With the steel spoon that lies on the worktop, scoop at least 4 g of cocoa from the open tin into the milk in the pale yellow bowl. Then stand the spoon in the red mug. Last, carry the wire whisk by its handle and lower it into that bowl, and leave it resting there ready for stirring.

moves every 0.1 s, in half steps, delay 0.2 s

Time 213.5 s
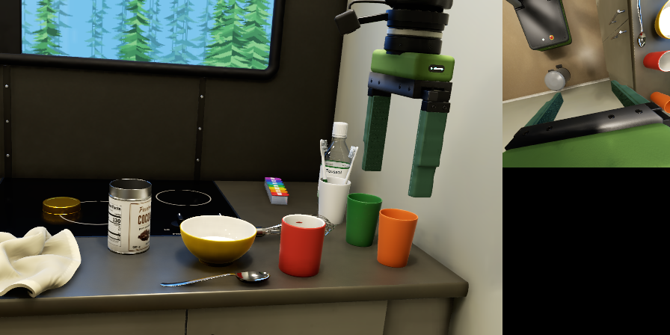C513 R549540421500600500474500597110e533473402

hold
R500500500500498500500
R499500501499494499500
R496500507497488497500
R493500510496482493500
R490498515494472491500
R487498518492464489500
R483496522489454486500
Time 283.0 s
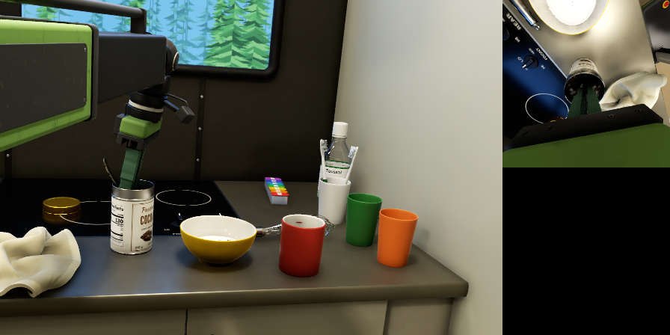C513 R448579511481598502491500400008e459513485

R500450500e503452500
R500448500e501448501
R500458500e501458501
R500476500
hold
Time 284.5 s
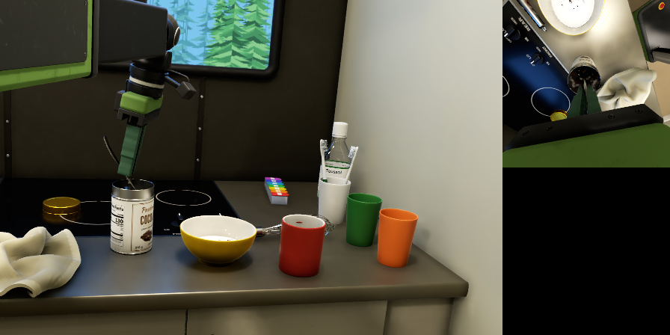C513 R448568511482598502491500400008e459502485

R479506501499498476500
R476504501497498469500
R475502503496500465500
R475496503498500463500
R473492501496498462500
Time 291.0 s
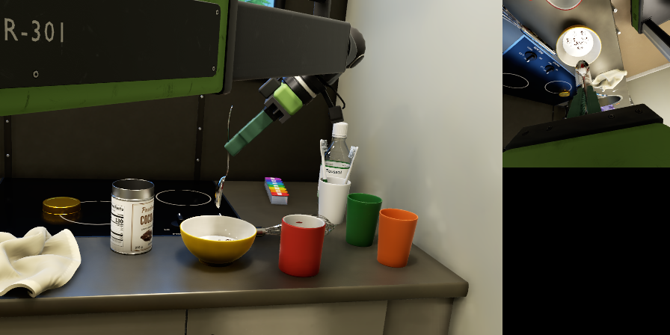C513 R496551503433574504494500400008e530502478

R475536503497500475500
R469542503499500467500
R465548501499500462500
R462548501498500458500
R460542502498500455500
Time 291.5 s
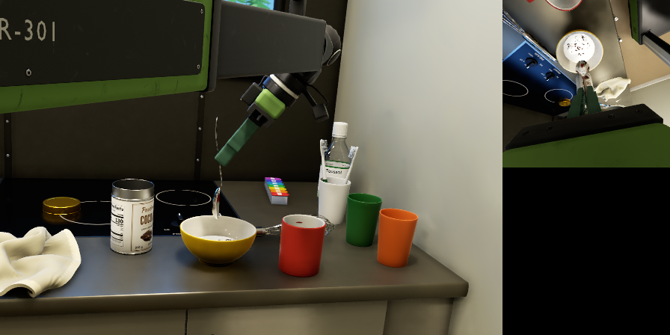C513 R491558503445583503494500400008e519502478

R460536502498500455500
R460530502498500455500
R462524501498500455500
R463516502496500456500
R465508501496500456500
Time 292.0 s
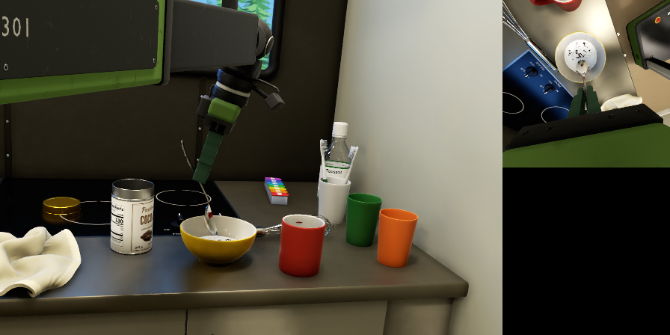C513 R482567504476597502495500400008e492502479

R467500501498500455500
R467494501499498456500
R470486501499498456500
R472478500499498456500
R469472500498498455500
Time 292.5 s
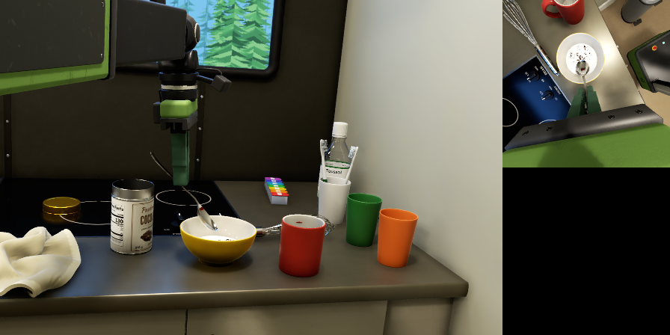C513 R474569504511599500495500400008e465502480

R462466501498498455500
R436462506498498458500
R409460513498498463500
R391458517499498467500
R384460519499498470500
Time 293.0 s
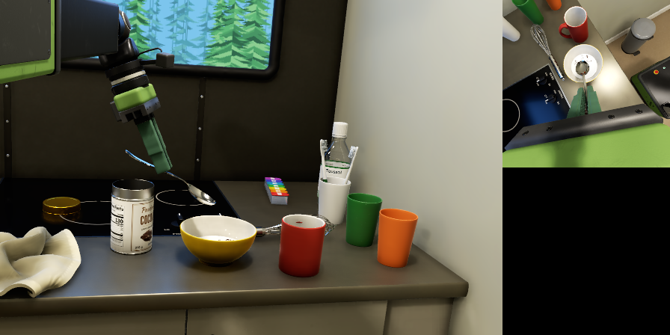C513 R466562504544590499496500400008e438502480

R381474519500496480500
R384492522500494494500
R408516520500498511500
R440532519500504525500
R480544514501510535500
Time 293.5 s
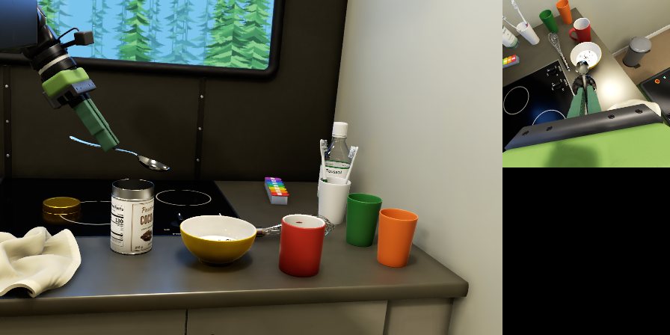C513 R440555509560580500499500400008e405502484

R510544513502514540500
R524540510504518541500
R530534510505520540500
R530528510505524537500
R530520510505528534500
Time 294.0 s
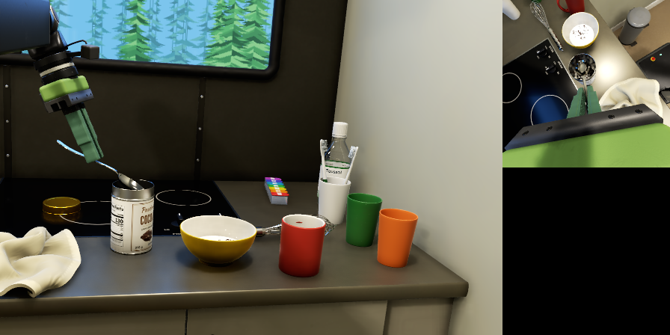C513 R434564512539592497492500400008e413502490

R527514510507532530500
R525510509508534526500
R523506509508538523500
R518504510507540518500
R517502509507540516500
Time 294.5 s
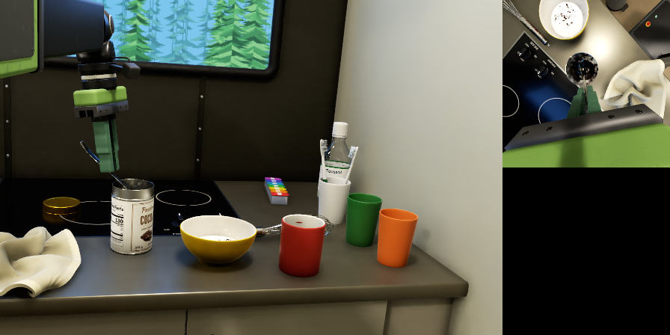C513 R441568514513599496469500405008e433502492

R514502509508540514500
R515500507510542513500
R515500507508542511500
R513498507508542511500
R511498509510542510500
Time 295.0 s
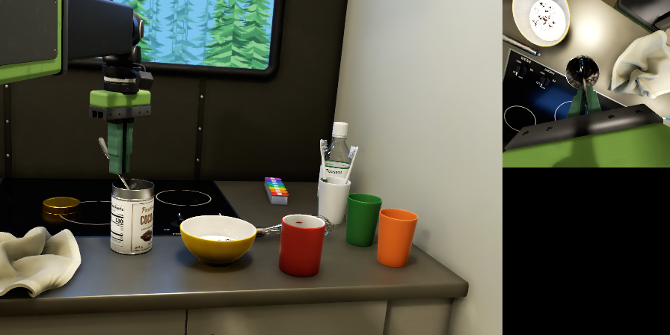C513 R445569516500600501441500419008e445502491

R511496509511542509500
R511496509511542509500
R510496507513542507500
R510496507513542507500
R511494506514542506500
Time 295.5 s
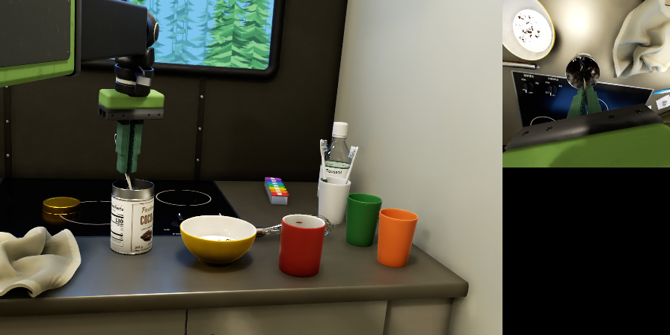C513 R447568518493599510418500443008e451502487

R514494506514542506500
R514492506513540504500
R514492503514540503500
R513490502514542503500
R513488499516542502500
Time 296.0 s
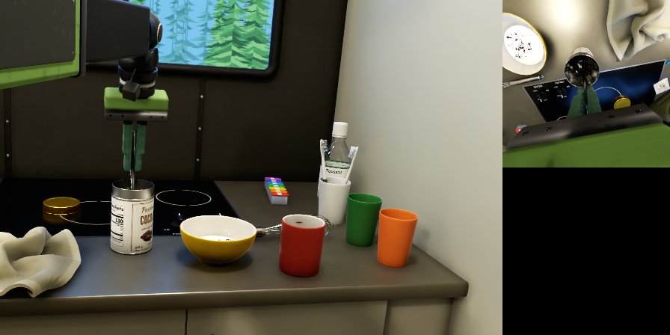C513 R450567520494597522404500473008e453502480

R514488494516542502500
R513488490516542499500
R510488487516542499500
R509486486514540497500
R506486486514538497500
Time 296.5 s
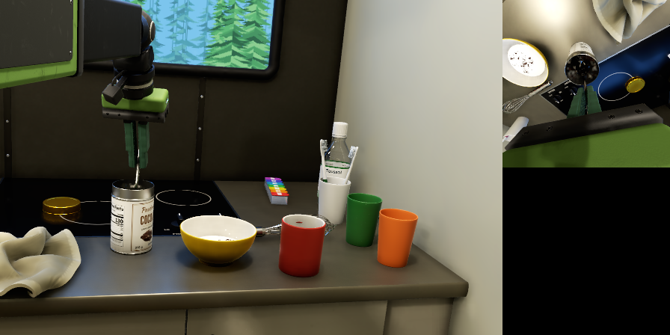C513 R453565519502594534400500506008e451502471

R506488486513536496500
R503488489511530497500
R502490490509524497500
R501494493506516497500
R501496496503510497500
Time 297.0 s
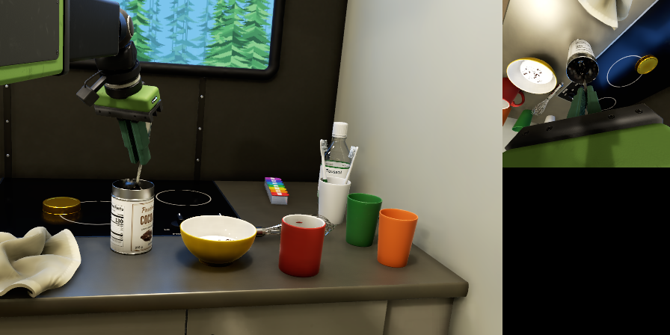C513 R454562516515590542406500535008e444502463

R501498499501506499500
hold
hold
hold
R500504500
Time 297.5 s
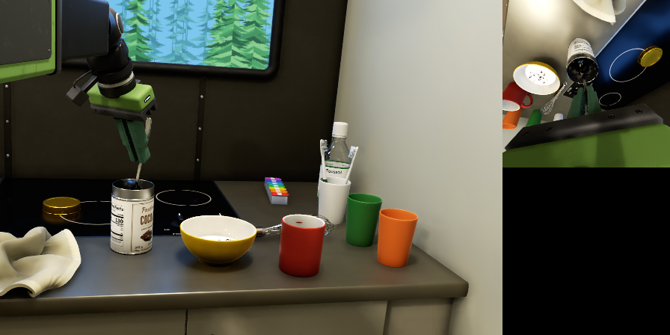C513 R454561515520588542410500543008e442502462

R500518500e500518500
R500536500e501536501
R500550500e501548501
R500552500e500552500
R500544500e500544500
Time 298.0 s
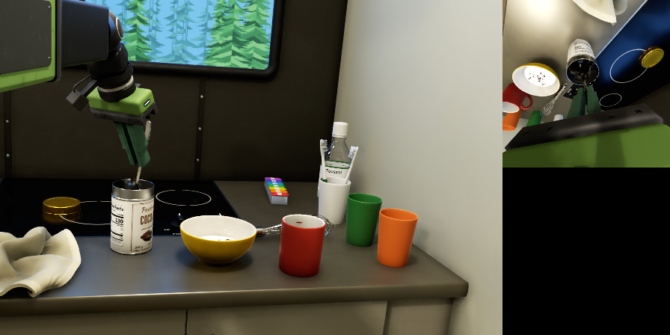C513 R454564515520588542410500543008e441505462

hold
hold
R501500499
hold
hold
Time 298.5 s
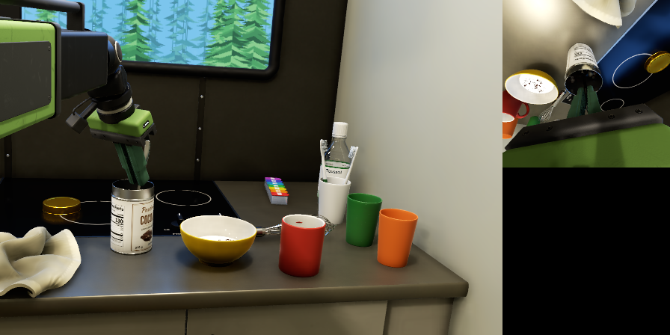C513 R454572515520588543410500543008e441513462

hold
hold
hold
R500502500499500501500
R500504500496500501500
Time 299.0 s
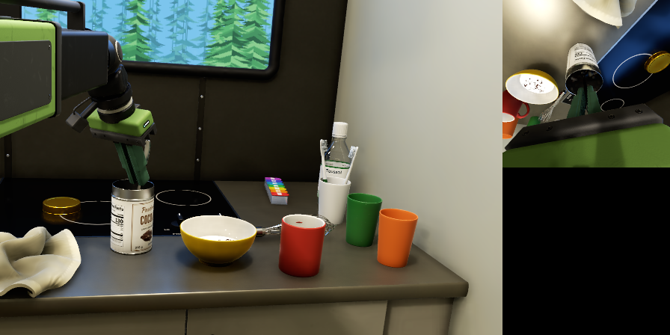C513 R454572515520588542410500543008e442513462

R500508500493500504500
R499514499489500506500
R500518497483500508500
R499518496480500508500
R499518496479500510500
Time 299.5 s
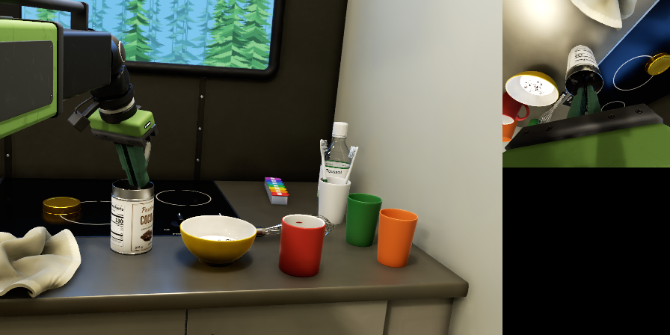C513 R454573515518590539410500543008e443513464

R499516496480500511500
R497514497482500510500
R497510497483500508500
R499508499489500506500
R500504497493500504500
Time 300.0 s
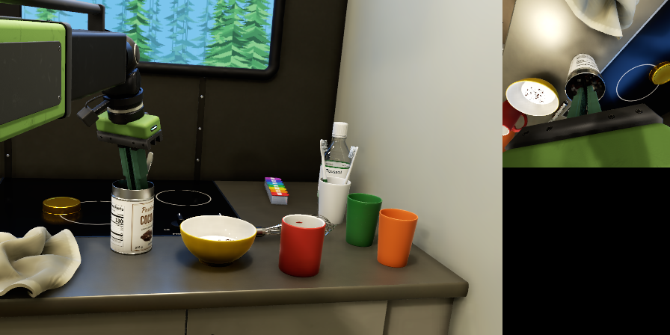C513 R454577514511596525410500543008e446513473

hold
hold
hold
hold
hold
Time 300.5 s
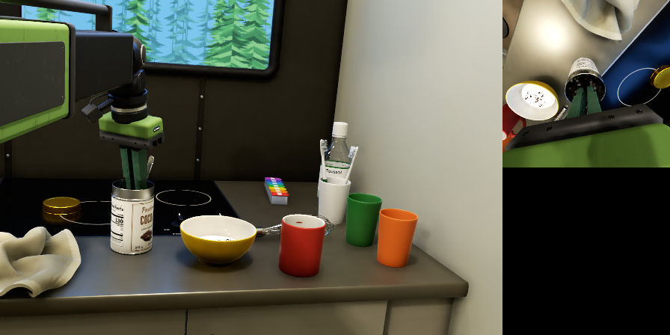C513 R454578514509598519410500543008e448513476

R500492500e500492503
R500478500e500478503
R500460500e499462501
R500448500e500452500
R500448500e500448503
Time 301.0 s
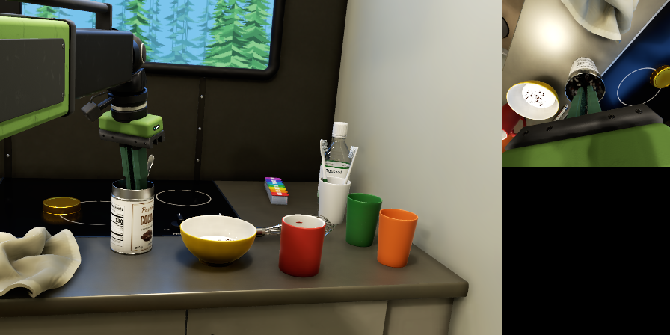C513 R454577514509598519410500543008e448511476

R500460500e500460503
hold
hold
hold
hold
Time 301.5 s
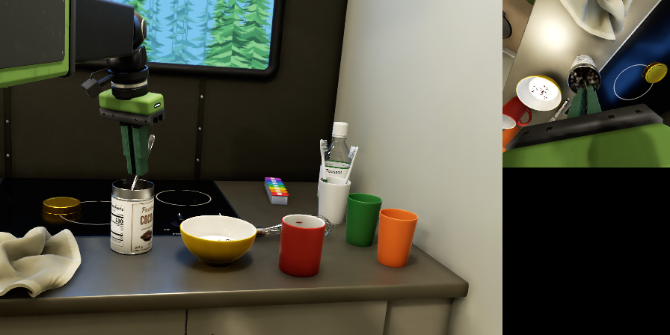C513 R453568514509598519410500543008e448502476

hold
hold
hold
hold
R501500501497500500500
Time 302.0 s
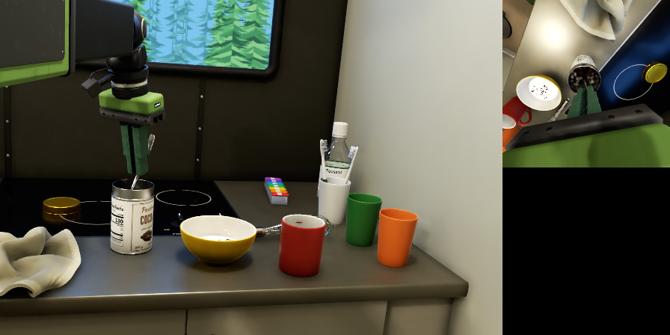C513 R453568514509598519410500543008e448502476

R504502504494498503500
R507504510489498506500
R507506516484496507500
R504506518480488508500
R501504518480478508500
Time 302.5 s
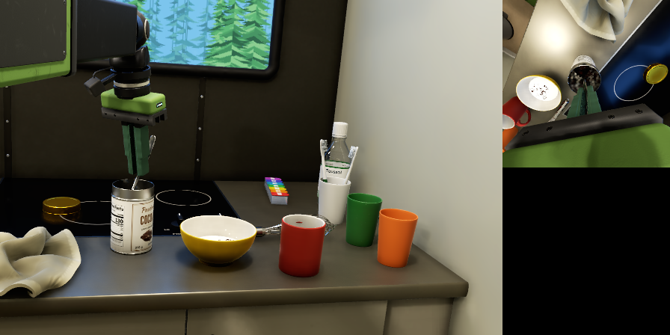C513 R454568515507598516409500542008e449502479

R498502516483470505500
R494500511487464504500
R491500508493462501500
R490500504496460501500
R489500503499460501500
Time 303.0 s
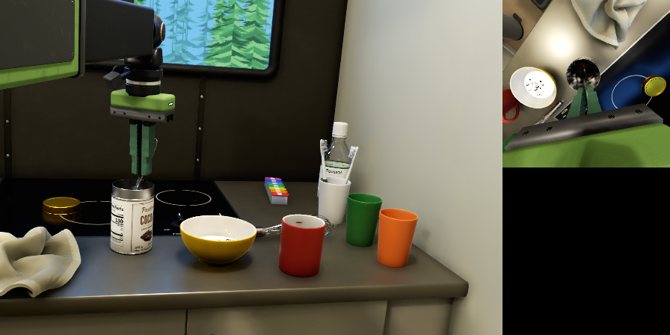C513 R454569518501600503403500526008e453502491

R490500501499460501500
R489500500500460500500
R489500500499460499500
R487500498499460499500
R487500498497460500500
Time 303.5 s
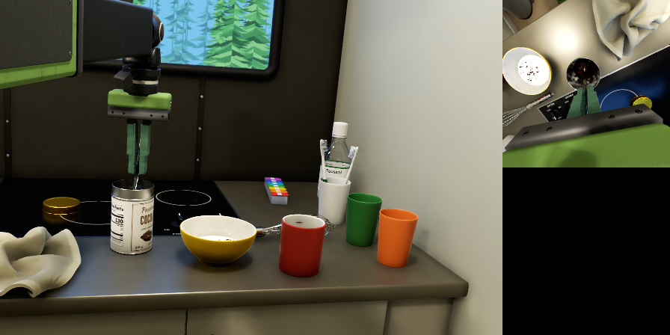C513 R452569519500600501400500494008e451502493

R487500498497460500500
R489500500497460500500
R489500497497460497500
R489500497497460497500
R487498496496460499500
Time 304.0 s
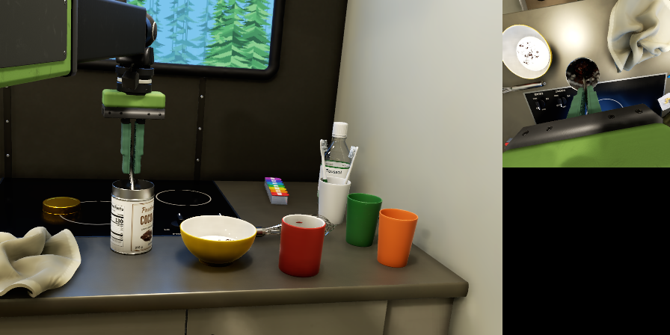C513 R449569519500600499407500463008e449502494

R489498497494460497500
R487500496493460496500
R486500497494460494500
R484498496493460493500
R486496494493462493500
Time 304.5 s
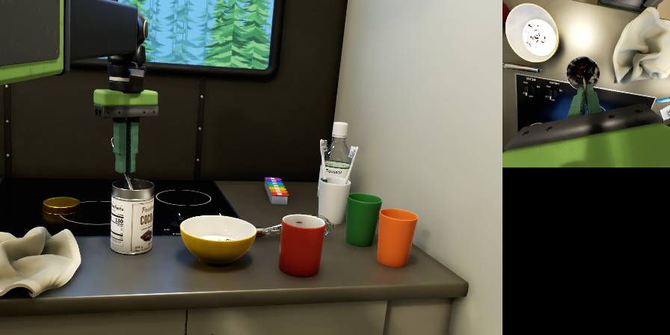C513 R446569518503600496423500436008e444502496

R487496493493462490500
R485496493492462489500
R483494491492462486500
R483494491492464486500
R482492490492464483500
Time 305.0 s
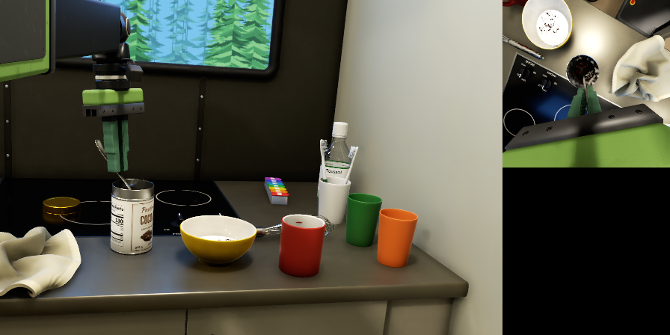C513 R443568517511599493446500416008e436502497

R479490490493466482500
R477486491495468477500
R476482490493468476500
R475476488493470473500
R472472488493474470500
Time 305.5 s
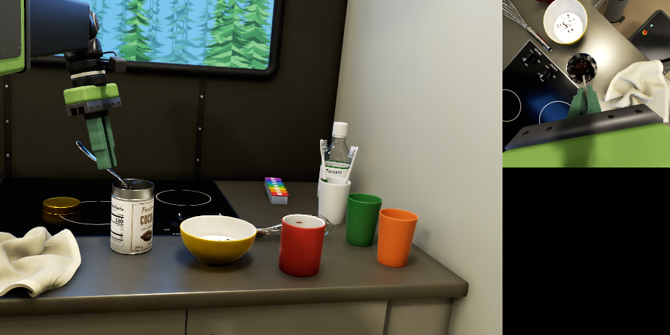C513 R438567515527596492472500404008e423502495

R475466488496478467500
R477462488496480465500
R497458486498484463500
R521454485497488466500
R551458484499492470500
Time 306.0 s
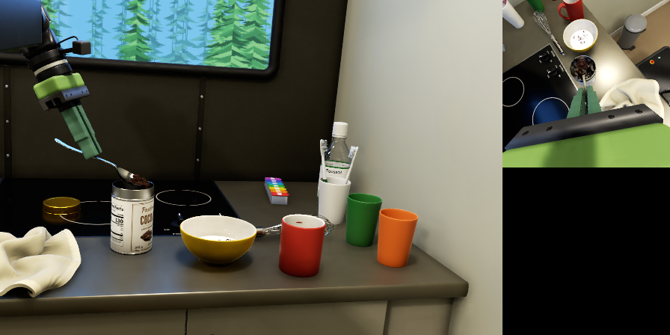C513 R433560512550587496492500400008e405502490

R577468481499496479500
R595482480500498489500
R602492478
R603498477500496500500
R596500478
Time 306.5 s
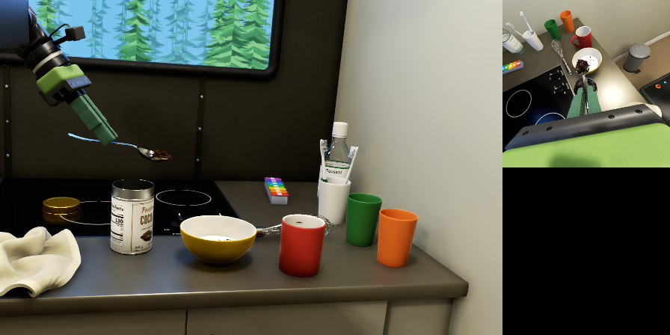C513 R444553508566575499498500400008e405502485

R582500481
R567500485500498500500
R548500489500498500500
R530500493
R516498496
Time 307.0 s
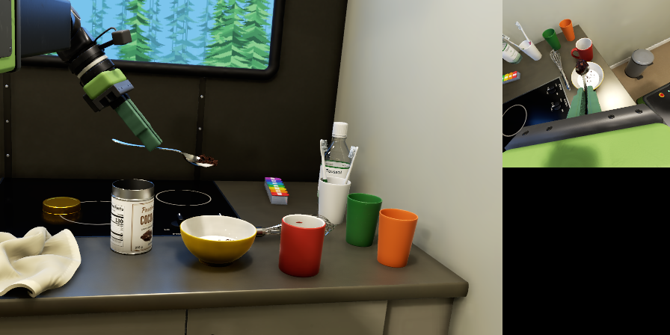C513 R465553504566575500500500400008e423502479

hold
hold
hold
hold
R500504500500500503500
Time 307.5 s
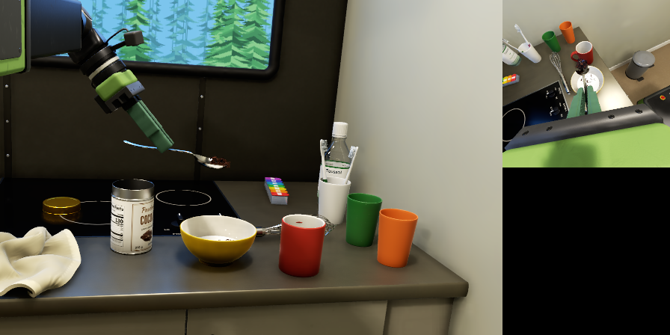C513 R469553503566575501501500400008e427502478

R501510501500500508500
R503522500501500516500
R504530501500500523500
R507540501501502530500
R511546503500502537500
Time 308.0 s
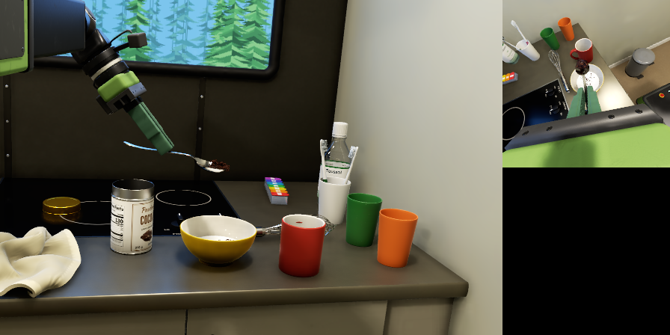C513 R469554503563578501501500400008e429502478

R514548503500502542500
R517544500501502544500
R518538502501502544500
R521530502501502544500
R525524500500502545500
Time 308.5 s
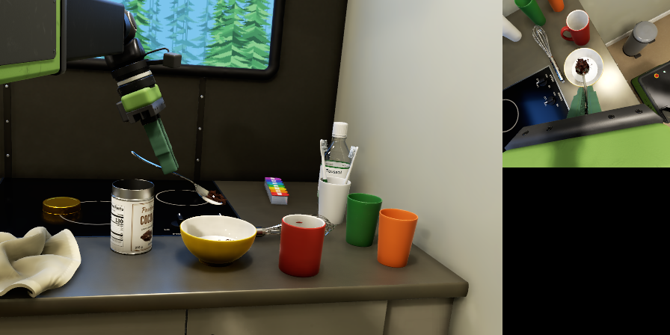C513 R471564503538592500500500400008e446502478

R528516500500502545500
R531508500501502544500
R531502500501502544500
R534494500502502545500
R534486500502502545500
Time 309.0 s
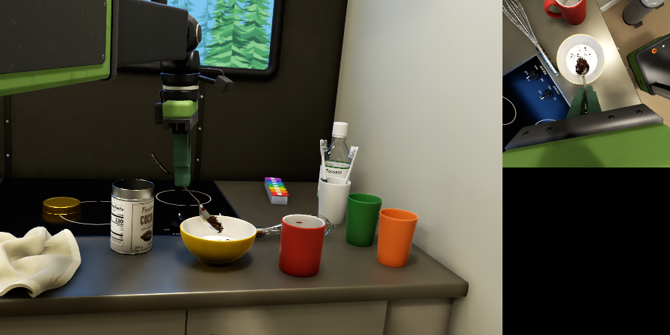C513 R477569503504600500498500400008e471502479

R537478500502502545500
R537472500501502544500
R538464499501502544500
R540458498501502544500
R540452498504502544500
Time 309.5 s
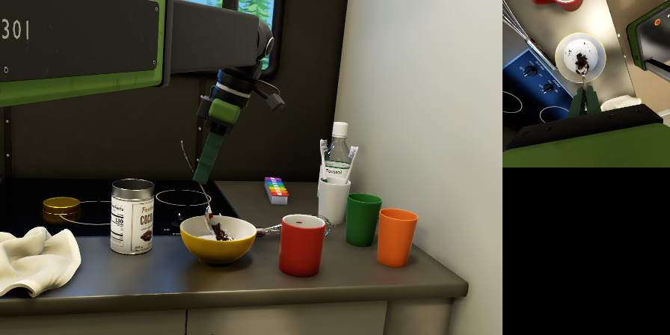C513 R484566504469595501496500400008e498502479

R540448498502502542500
R534450497502502537500
R528456497501500530500
R518468499501500521500
R514478500500500514500
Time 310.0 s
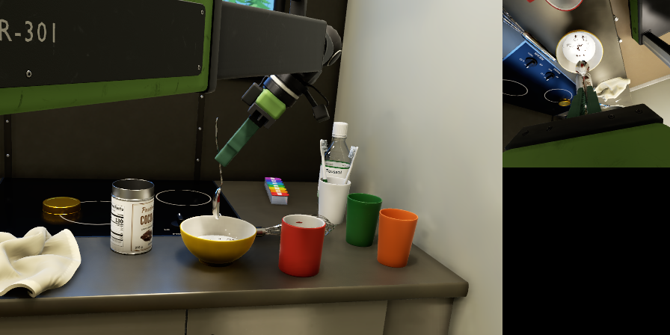C513 R493556503440580504495500400008e523502478

R506488500
hold
R500498500
hold
hold
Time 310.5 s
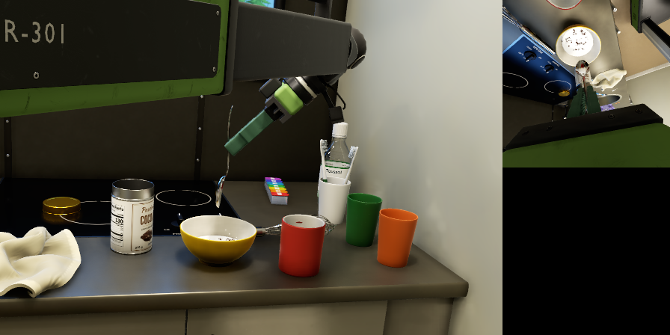C513 R496551503432573504495500400008e531502478

R497504500500500497500
R494508500500500494500
R489516500500500489500
R484526501500500483500
R476536501499500476500
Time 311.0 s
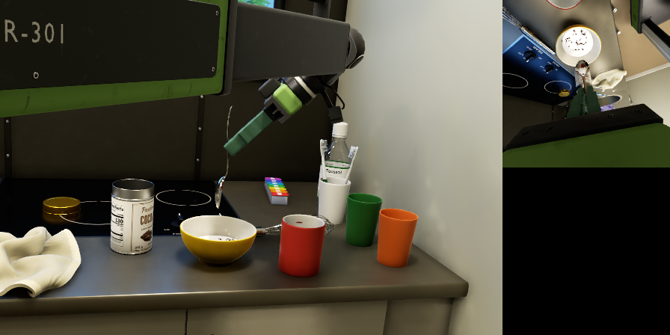C513 R495552503433574504495500400008e530502478

R470542501497498469500
R465546501498498463500
R463548502498498458500
R460544502499498456500
R462538501499498456500
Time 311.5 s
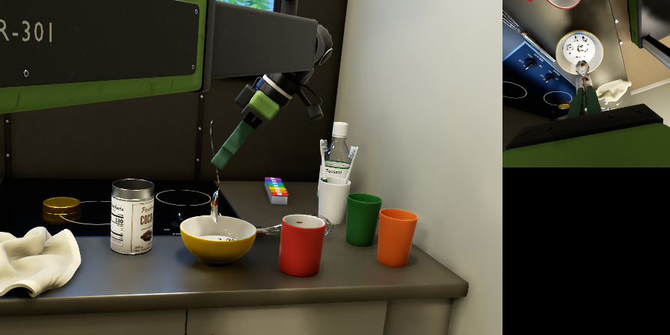C513 R490559503448585502495500400008e516502479

R462530501499498456500
R463524500499498456500
R463518500499498456500
R465510498499496456500
R468504495500490458500
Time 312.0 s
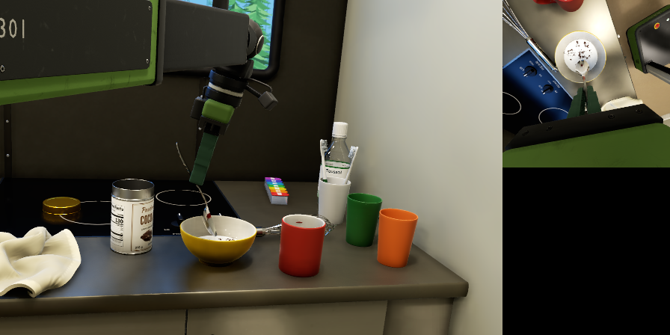C513 R481568504480598501497500400008e489502479

R469498491500486460500
R473492487502482462500
R476486484502480462500
R479480481503478460500
R483476480505478462500
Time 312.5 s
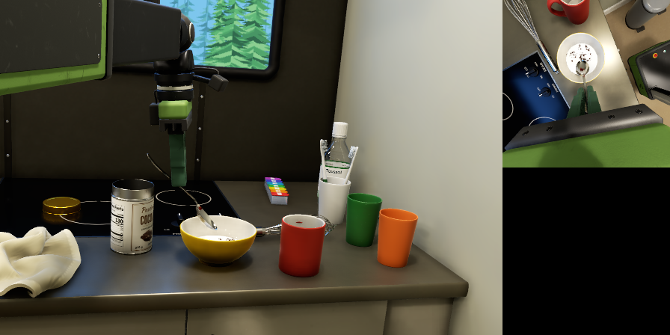C513 R474569502512599501505501400008e463502477

R502472476505476465500
R526472472506474469500
R563474464506468475500
R594478461506464480500
R614484461506464486500
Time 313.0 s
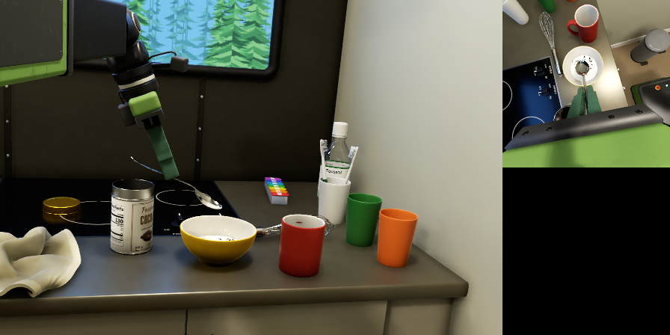C513 R473563497539592509523500403008e446502466

R619490464503464492500
R621496469501466499500
R620504474499466504500
R618512480494468508500
R609518485490472513500
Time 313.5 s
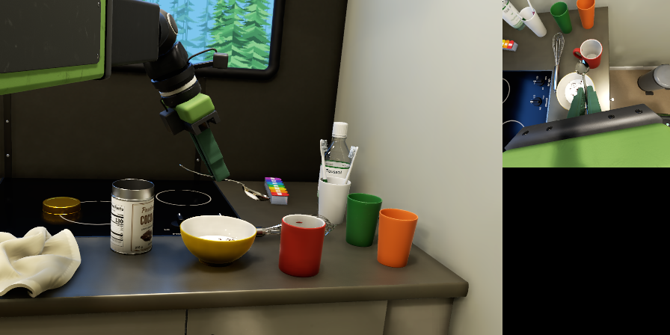C513 R496560489543587524550500413008e465502448

R581524497484480521500
R552530508479490527500
R530530516474496531500
R524526519470500532500
R524520519471500534500
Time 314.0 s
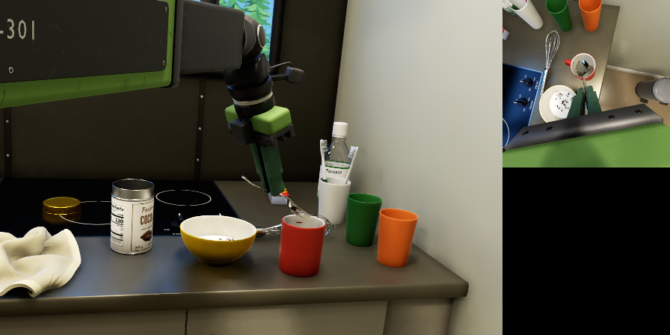C513 R518565487526594523565501424008e493502448

R524512519471500534500
R521506519474500531500
R520500517476500527500
R518496516480500522500
R517494511484500518500
